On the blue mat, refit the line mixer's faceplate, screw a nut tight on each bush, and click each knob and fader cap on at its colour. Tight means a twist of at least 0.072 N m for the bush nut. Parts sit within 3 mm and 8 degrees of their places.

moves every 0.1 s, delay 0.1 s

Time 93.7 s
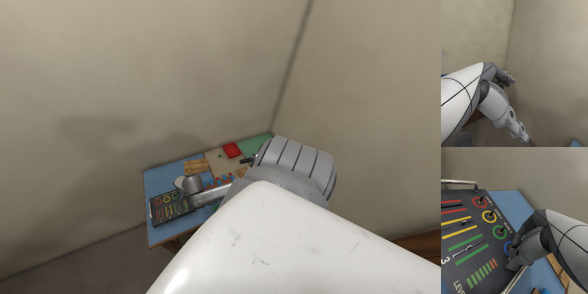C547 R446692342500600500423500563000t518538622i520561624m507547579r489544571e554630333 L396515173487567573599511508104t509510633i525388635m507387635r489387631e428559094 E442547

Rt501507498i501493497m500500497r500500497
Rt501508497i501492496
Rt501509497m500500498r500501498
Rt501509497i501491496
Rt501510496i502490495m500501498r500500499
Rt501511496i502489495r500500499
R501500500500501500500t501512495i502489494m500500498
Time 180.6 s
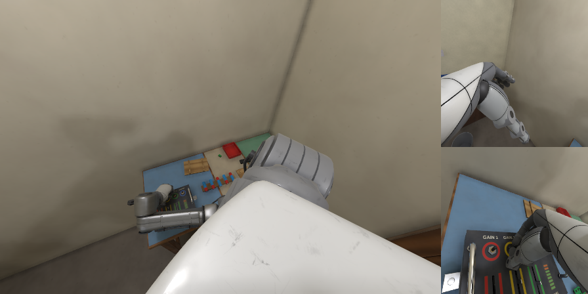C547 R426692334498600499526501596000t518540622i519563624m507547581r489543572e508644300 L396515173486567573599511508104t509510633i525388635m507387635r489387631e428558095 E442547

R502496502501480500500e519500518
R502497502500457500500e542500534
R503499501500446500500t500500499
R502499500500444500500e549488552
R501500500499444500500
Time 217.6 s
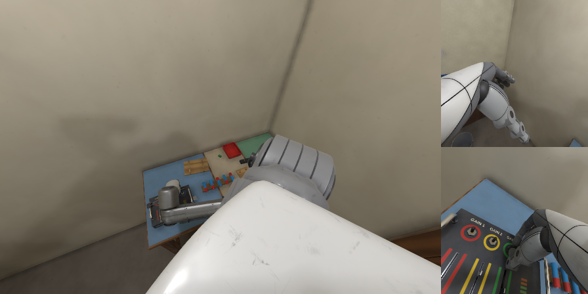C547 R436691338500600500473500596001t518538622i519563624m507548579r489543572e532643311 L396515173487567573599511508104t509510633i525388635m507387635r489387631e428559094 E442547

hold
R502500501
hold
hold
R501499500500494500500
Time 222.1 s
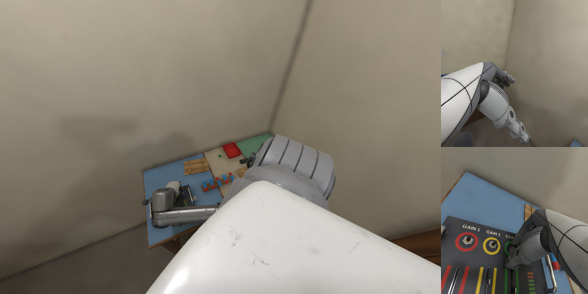C547 R436692338499600499507501600000t518540622i519563624m507547580r489543572e523645303 L396515173486567573599511508104t509510633i525388635m506387635r489387631e428559095 E442547

R502496500500508499500t499499502
R502496501500480499500e520499517
R502498501501457500500t500499500e543497532
R503499501500447500500t500500499
R502499501500445500500
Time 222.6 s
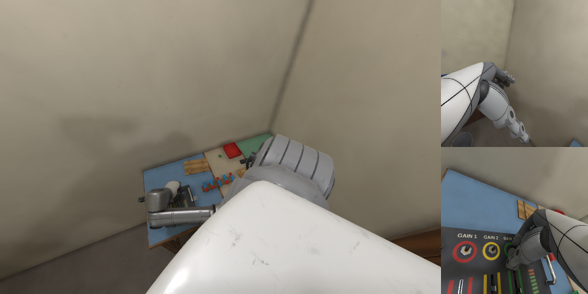C547 R437691338500600500503500600000t518539624i519563624m507547580r489543572e524645304 L397515173487567573599511508104t509510633i525388635m506387635r489387631e429559094 E443547

R500499501499444501500
R500499500499444501500e539468563
R501499500499444501500
R501500501498448501500
R501502501498468501500
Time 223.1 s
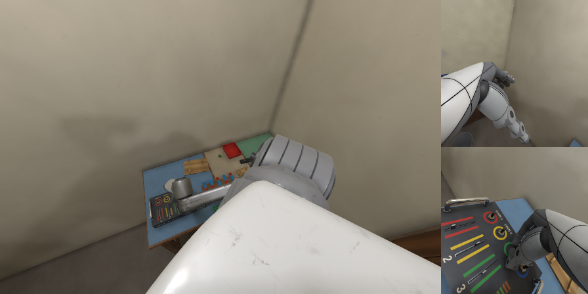C547 R436691337501600502415500553000t518539623i519563624m507547580r489543572e545631335 L396515173487567573599511508104t509510633i525388635m507387635r489387631e428559094 E442547

R501504501498493501500
R501504500499521501500e499521472
R501504499500544501500e492540443
R502503499500555500500e480544429
R502503500500557500500
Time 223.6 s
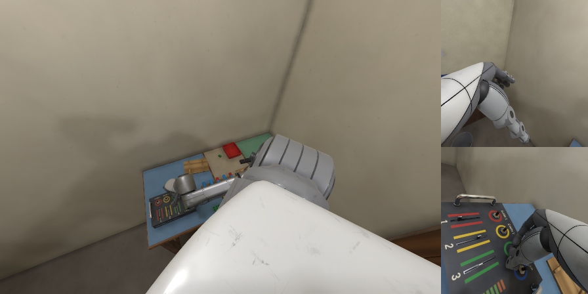C547 R436692338500600500417500557000t518539621i519563624m507547580r489543572e544632333 L396515173486567573599511508104t509510633i525388635m507387635r489387631e428559094 E442547

R501503500501556499500e457528435
R502503499501556499500e449517449
R502503499501557499500t500499502e444509457
R502502499501553499500
R501498499501533499500
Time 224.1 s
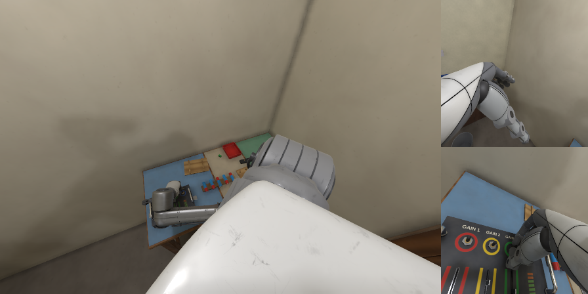C547 R436692338499600499508501600000t518540622i519563624m507547580r489543572e523645302 L396515173486567573599511508104t509510633i525388635m507387635r489387631e428559095 E442547

R501494499t499498502
R502494500500503499500
Rt500500499
hold
hold
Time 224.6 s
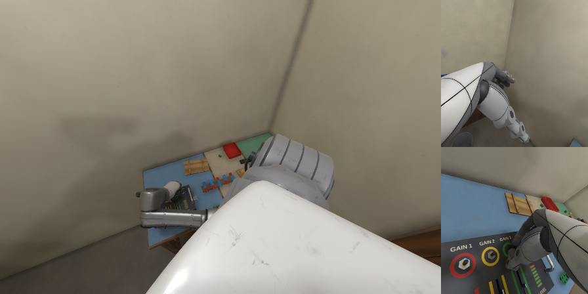C547 R437690337500600500537500593000t517538623i519563624m507547580r489543572e513645295 L396515173486567573599511508104t509510633i525388635m507387635r489387631e428559094 E442547

hold
hold
R501500501500488500500
R501500502500477500500e525501518
R503500502500473501500
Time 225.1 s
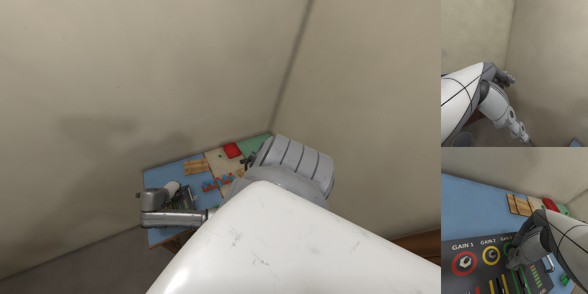C547 R437690337501600500530500595000t518539622i519563624m507547580r489543572e515645297 L396515173487567573599511508104t509510633i525388635m506387635r489387631e429559094 E442547

R503501502500470501500
R501501502500461500500e539492536
R501500502499450500500
R501500501499445501500e546476558
R501499501499444501500
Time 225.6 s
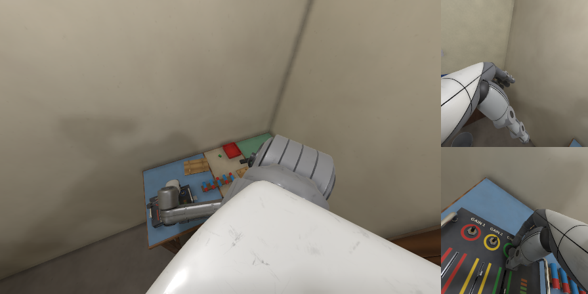C547 R436691338501600501463500593000t518539622i519563624m507547580r489543572e534642315 L396515173487567573599511508104t509510633i525388635m506387635r489387631e428559095 E442547

R502499501498444501500e528458569
R501499501498448501500
R502503501498468501500
R502505501498492501500
R502504499499521501500
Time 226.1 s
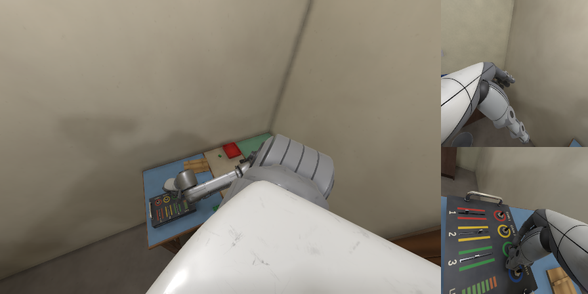C547 R436692338501600501404500529000t518539622i519563624m507547580r489543572e545624344 L396515173487567573599511508104t509510633i525388635m507387635r489387631e428559094 E442547

R502503499500544501500e492541442
R502503499500554500500
R501503499501556500500t500499502e467537431
R501503499501557499500
R501503499501557499500e448519442
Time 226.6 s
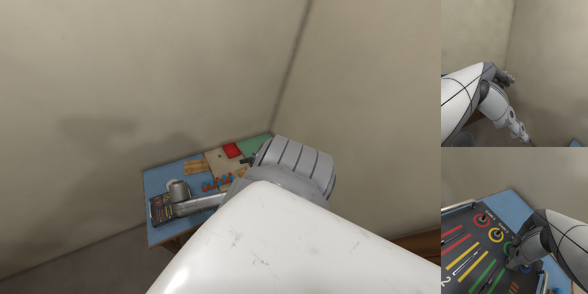C547 R436692338499600499447500585000t518539621i519563624m507547580r489543572e538640319 L396515173486567573599511508104t509510633i525388635m507387635r489387631e428559095 E442547

R501503499501556499500t500499502
R501503500501552499500
R501499499501533498500
R501496500501508498500t500499503
R502496502500480499500e521500517
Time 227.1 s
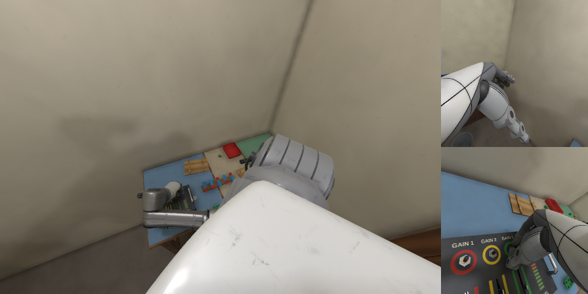C547 R437692338499600500534501594000t518540622i519563624m507547580r489543572e514646295 L396515173486567573599511508104t509510633i525388635m506387635r489387631e428559095 E442547

R502498502500457500500t500499500e546499535
R503499501500447501500t500500499
R502499500500445501500t500501498e553485551
R501499500499444501500
R500500500499444500500
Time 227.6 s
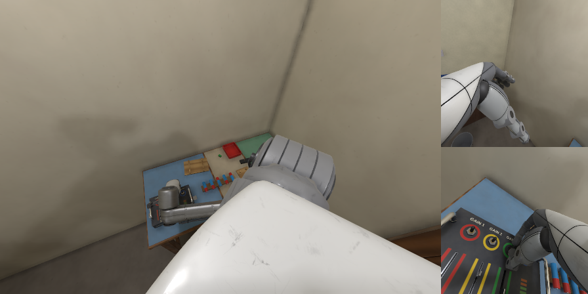C547 R436691338501600501463499593000t518538623i519563624m507547580r489543572e534643313 L396515173486567573599511508104t509510633i525388635m507387635r489387631e428559094 E442547

R500499501499444501500e528459570
R501499501498448501500
R502502501498467501500
R502505501498492501500
R501504499499521501500
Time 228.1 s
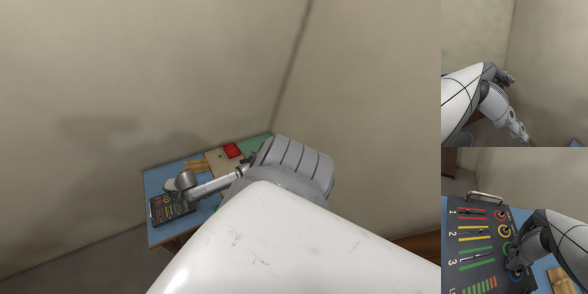C547 R436692338501600501404500528000t518539622i519563624m507547580r489543572e546625343 L396515173487567573599511508104t509510633i525388635m507387635r489387631e428559094 E442547

R501503499500544501500e492541440
R502503500500555500500
R501503500500557500500t500500502e466537430
R501503499501557499500t500500502
R501503499501556499500e449517451
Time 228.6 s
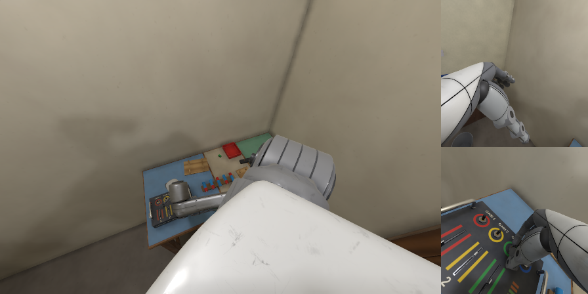C547 R436692338499600499448501585000t518539621i519563624m507547580r489543572e538641317 L396515173486567573599511508104t509510633i525388635m507387635r489387631e428559095 E442547

R501503499501556499500e445507466
R501503500501553499500t500499502
R501499500501533499500
R501496500501508498500t499499503
R501496502501480499500e519500517
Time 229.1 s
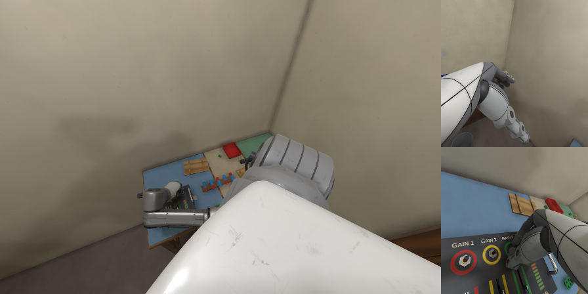C547 R437692338499600500534501594000t518540622i519563624m507547580r489543572e515645297 L396515173486567573599511508104t509510633i525388635m507387635r489387631e428559095 E442547

R502498502500457500500t500499500e544498532
R503499501499446500500t500500498
R502499500499445500500
R501499500500444501500
R500499500499444501500t500501499e540468563
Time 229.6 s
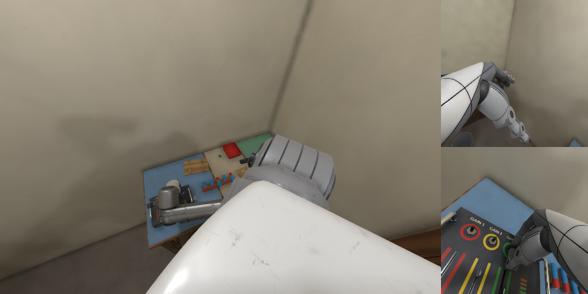C547 R436691338501600500463500593000t518538623i519563624m507547580r489543572e534642314 L396515173486567573599511508104t509510633i525388635m507387635r489387631e428559094 E442547

R500499500498444501500
R501499501498448501500
R502502501498468502500
R502505501498492502500e502492511
R501504500499521501500t500500501e499520473
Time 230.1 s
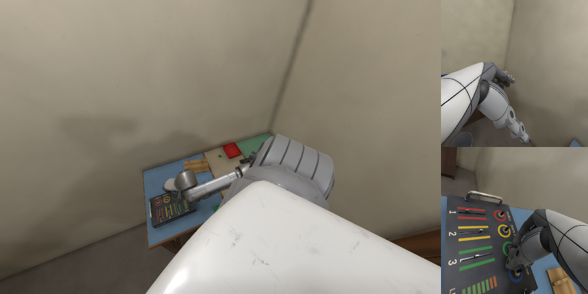C547 R436692338501600501404500529000t518539622i519563624m507547580r489543572e546625343 L396515173487567573599511508104t509510633i525388635m507387635r489387631e428559094 E442547

R501503500500544500500e491540442
R502503499500554500500
R501503499500556500500e467537429
R501503499501557499500t500499502
R501503499501557499500e448518447
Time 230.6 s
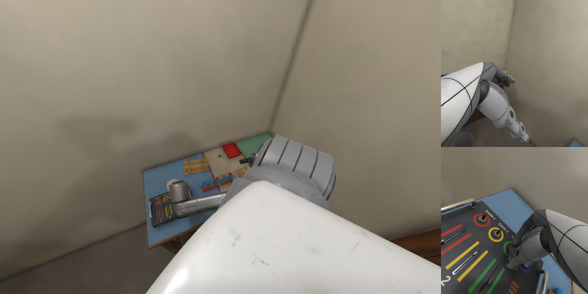C547 R436692338499600499447501585000t518540621i519563624m507547580r489543572e538641318 L396515173486567573599511508104t509510633i525388635m507387635r489387631e428559095 E442547

R501503499501557499500e443509459
R500502500501553499500t499498503
R500498499501533498500
R501494499501512498500
R502494501
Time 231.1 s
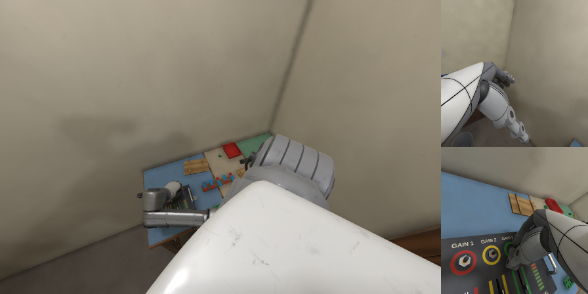C547 R437691338499600500534501594000t518539623i519563624m507547580r489543572e514645296 L396515173486567573599511508104t509510633i525388635m507387635r489387631e428559095 E442547

Rt500500499
Rt500501498
hold
hold
hold
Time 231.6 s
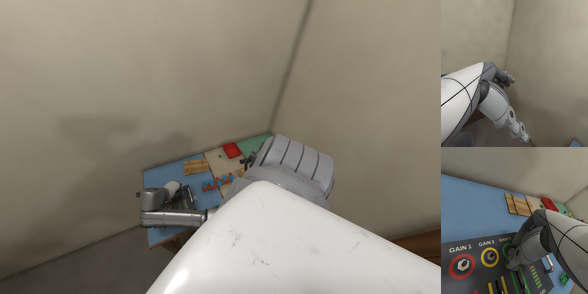C547 R437690338500600500536500593000t518538623i519563624m507547580r489543572e513645295 L396515173486567573599511508104t509510633i525388635m507387635r489387631e428559094 E442547

hold
R501500501
hold
hold
R501499500
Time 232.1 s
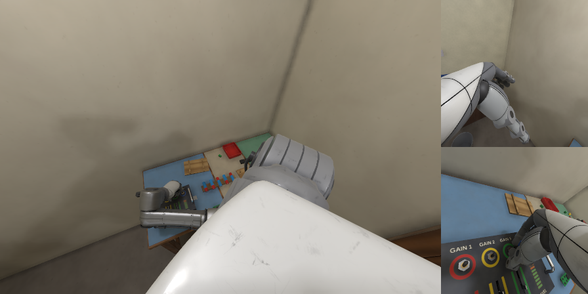C547 R437690338501600500536499593000t518539622i519563624m507547580r489543572e513645295 L396515173487567573599511508104t509510633i525388635m506387635r489387631e428559094 E442547

hold
R501500500500488501500
R501501501500465501500e537500525
R502501501499450500500
R503501501499445500500e554489549
R502501501499444501500
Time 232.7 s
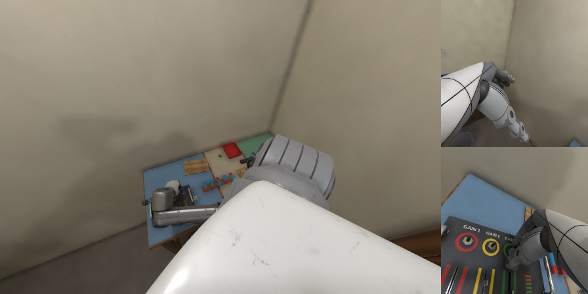C547 R436691338501600500483500599000t518539622i519563624m507547580r489543572e526645305 L396515173487567573599511508104t509510633i525388635m507387635r489387631e428559094 E442547

R501501500499444501500e544472562
R501500500499444501500
R501499500499445501500e522454571
R501500501498457501500
R503504502498479501500
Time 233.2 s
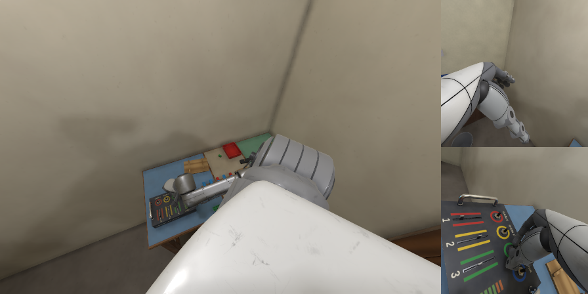C547 R436691338501600502407500537000t518538622i519563624m507547580r489543572e545629338 L396515173487567573599511508104t509510633i525388635m506387635r489387631e428559094 E442547

R502505500498507501500
R502504499499534500500
R502504499500550500500e486544433
R502503499500556500500e474540429
R501503499501557500500t500500502
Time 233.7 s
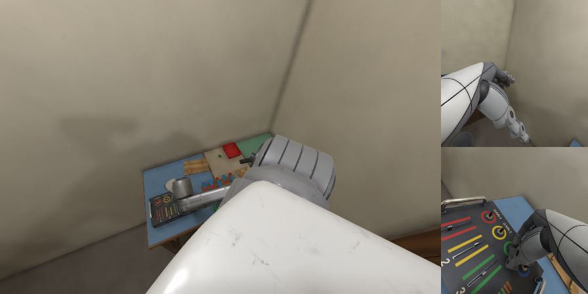C547 R436692338500600499431500572000t518539621i519563624m507547580r489543572e543635329 L396515173486567573599511508104t509510633i525388635m507387635r489387631e428559094 E442547

R501503499501556499500e452524440
R501504499501556499500e447512461
R501503500501557499500t500499502e443505468
R501501500501544498500
R501498499500521498500
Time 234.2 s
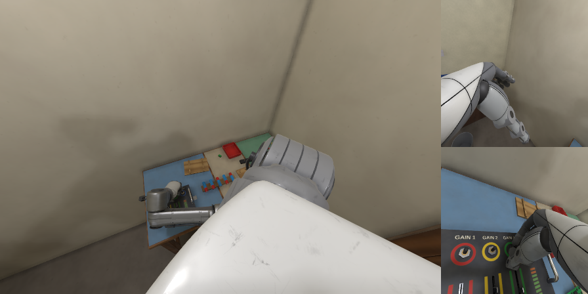C547 R436692338499600500526501596000t518540622i519563624m507547580r489543572e520645302 L396515173486567573599511508104t509510633i525388635m507387635r489387631e428559095 E442547

R501496500500493499500t500498502
R502497501500467500500
R503498501500451500500t500500499
R503499501500445500500
R501500501500444501500
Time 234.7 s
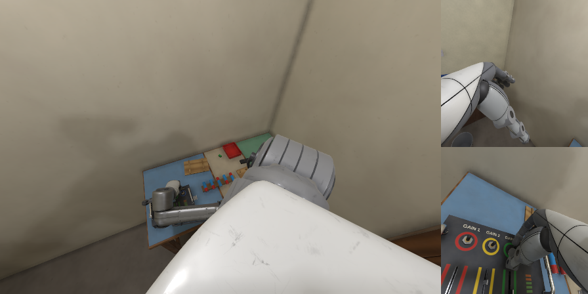C547 R436691338501600500483500599000t518539623i519563624m507547580r489543572e526645306 L397515173487567573599511508104t509510633i525388635m507387635r489387631e428559094 E442547

R500500501499444501500e543472561
R500499500499444501500
R500499500499444501500e521454571
R501500501498457501500
R503504502498480501500
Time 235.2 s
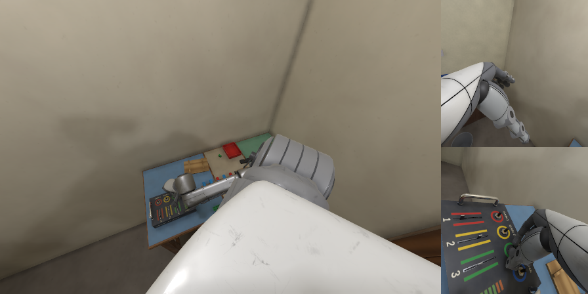C547 R436691338501600502407500536000t518539622i519563624m507547580r489543572e545628339 L396515173487567573599511508104t509510633i525388635m506387635r489387631e428559094 E442547

R502505500498507501500
R502504499499534501500
R501503499500550500500e487544434
R501503499500556500500
R501503500501557500500t500499502e461533433
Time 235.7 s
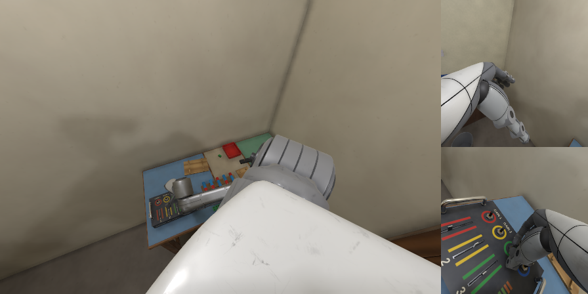C547 R436692338500600499431500572000t518540621i519563624m507547580r489543572e543635329 L396515173486567573599511508104t509510633i525388635m507387635r489387631e428559094 E442547

R502503499501557499500e453523442
R501503499501556499500e446513454
R501503500501556499500t500499502
R501501500501544499500
R501498499500522498500
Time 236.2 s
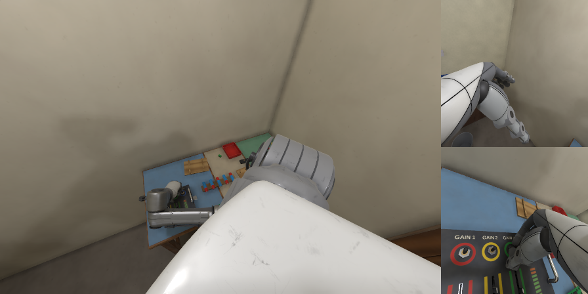C547 R436692338499600500526501597000t518540622i519563624m507547580r489543572e520645300 L396515173486567573599511508104t509510633i525388635m507387635r489387631e428559095 E442547

R501496500500494499500t499498502e504500507
R501497501501466500500e534499527
R503498502501450500500t500500499e550497534
R503499501500445500500
R501499500499445501500
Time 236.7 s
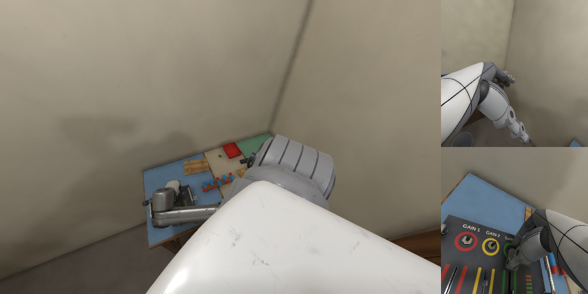C547 R437691338501600501483500599000t518538623i519563624m507547580r489543572e526645305 L397515173487567573599511508104t509510633i525388635m507387635r489387631e428558094 E442547

R500499500499444501500e543472561
R500500500499444501500
R501499501498444501500
R501500501498457501500
R502503501498480501500
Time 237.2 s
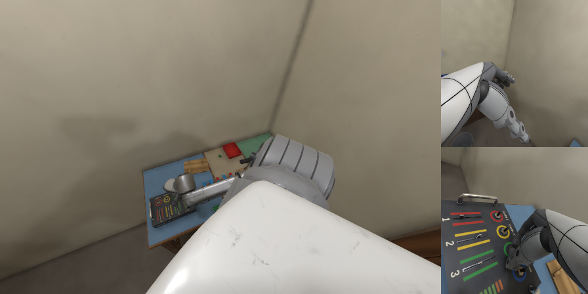C547 R436692338501600501407500537000t518538622i519563624m507547580r489543572e545629337 L396515173487567573599511508104t509510633i525388635m507387635r489387631e428559094 E442547

R502505500499507501500e501506492
R501503499499534501500e496531456
R501503499500550500500
R501503499500555500500
R501503500501556500500t500500502e462532433
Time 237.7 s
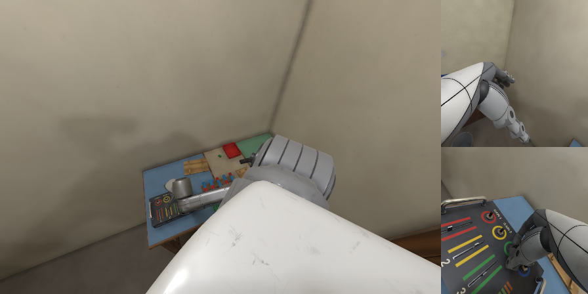C547 R436692338500600499431500572000t518539621i519563624m507547580r489543572e543635328 L396515173486567573599511508104t509510633i525388635m507387635r489387631e428559094 E442547

R502503499501557499500e452521445
R501503499501557499500e446512455
R501503500501557499500
R501500500501544499500t500499502
R501495499501521499500
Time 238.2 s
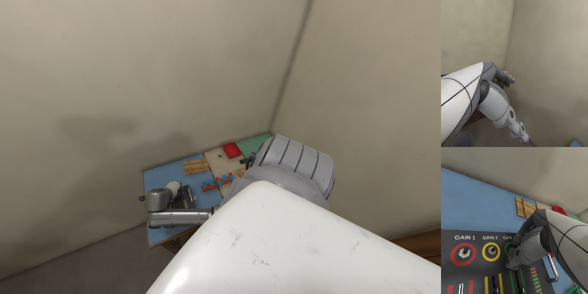C547 R436692338499600499526501596000t518540622i519563624m507547580r489543572e519646299 L396515173486567573599511508104t509510633i525388635m507387635r489387631e428559095 E442547

R501493500t500499502
R502495500500501499500t500499500
Rt500500499
R501499500
hold
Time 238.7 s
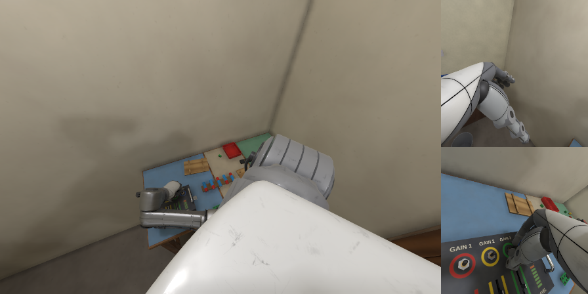C547 R437690337500600500536500593000t518539623i519563624m507547580r489543572e513645294 L396515173486567573599511508104t509510633i525388635m507387635r489387631e428559094 E442547

R500500501500488500500
R501500502500465501500e538500527
R502501502500450501500
R503502501499445500500e555489549
R502501500499444500500
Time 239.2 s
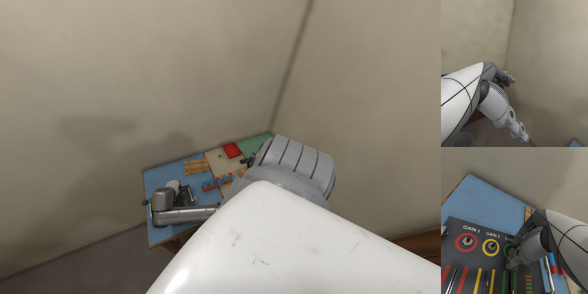C547 R436691338501600501483500599000t518538623i519563624m507547580r489543572e526645304 L397515173487567573599511508104t509510633i525388635m507387635r489387631e428559094 E443547

R501500500499444501500e544473562
R501500500499444501500
R501500500498444501500e523454572
R501501500498457501500
R502504501498480501500
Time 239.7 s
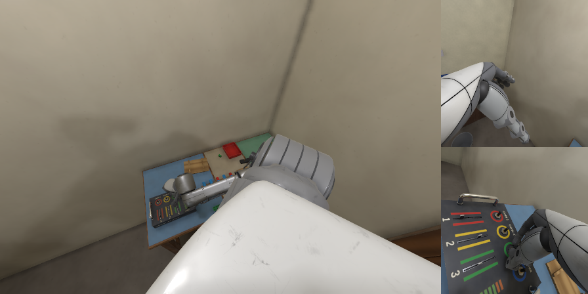C547 R436691338501600502407501537000t518538623i519563624m507547580r489543572e545629338 L396515173487567573599511508104t509510633i525388635m506387635r489387631e428559094 E442547

R502504500498507501500
R502503500499534501500
R502503500500550501500e487544433
R502503499500555500500
R501503499501556499500e461532433
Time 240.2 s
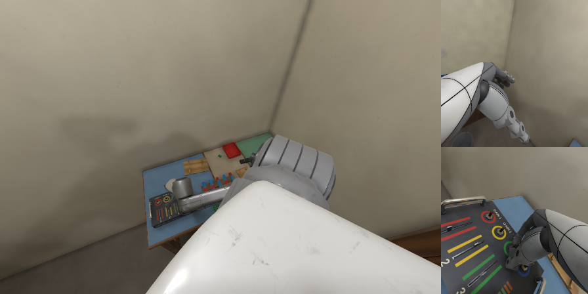C547 R436692338500600499431500572000t518539621i519563624m507547580r489543572e543635328 L396515173486567573599511508104t509510633i525388635m506387635r489387631e428559094 E442547

R501503499501557499500e451522441
R501503499501557499500t500500502e447512459
R501503499501556499500e443505467
R500500499501543499500t500499502
R501497499501521499500
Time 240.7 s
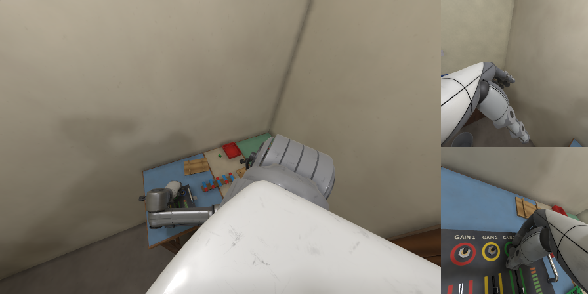C547 R436692338499600499526501597000t518540622i519563624m507547580r489543572e520645301 L396515173486567573599511508104t509510633i525388635m507387635r489387631e428559095 E442547

R501496501501494499500
R502497502500467499500e533498526
R502499501500450500500e549496535
R503500500500445500500t500500499
R502499500499444501500
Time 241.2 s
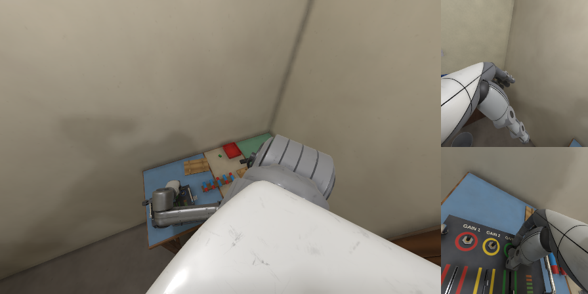C547 R436691338501600501483500599000t518538623i519563624m507547580r489543572e526644306 L397515173487567573599511508104t509510633i525388635m507387635r489387631e428558094 E442547

R500499501499444501500e543472561
R500499501499444501500
R500499500498444501500e521454571
R501500500498457501500
R502503501498480501500
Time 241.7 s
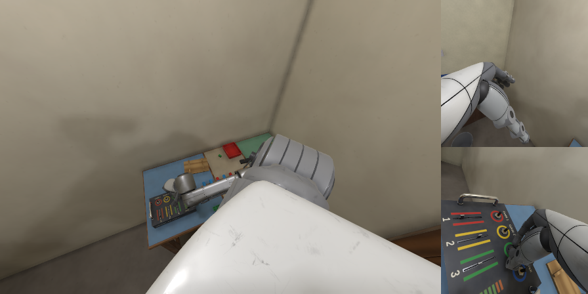C547 R436691338501600501407500536000t518538622i519563624m507547580r489543572e545629338 L396515173487567573599511508104t509510633i525388635m506387635r489387631e428559094 E442547

R501504500499507501500
R502503499499534501500e497533454
R502503499500551501500t500501501
R501502499500556500500t500501501e473541429
R501502499500556499500
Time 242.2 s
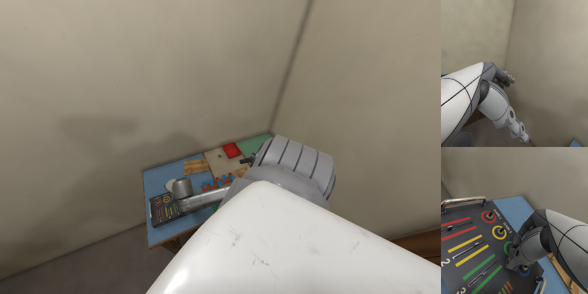C547 R436692338500600499431500572000t518539621i519563624m507547580r489543572e543635329 L396515173486567573599511508104t509510633i525388635m507387635r489387631e428559094 E442547

R501503500501557499500e452523441
R501503500501557499500e446513454
R501502500501556499500t500500502
R501499499501543499500
R502494499501522499500
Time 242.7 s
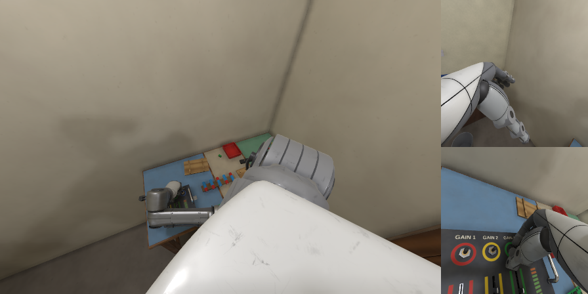C547 R436692338499600499526501597000t518540622i519563624m507547580r489543572e519646300 L396515173486567573599511508104t509510633i525388635m507387635r489387631e428559095 E442547

R502493500
R502495500t500500499
hold
hold
hold
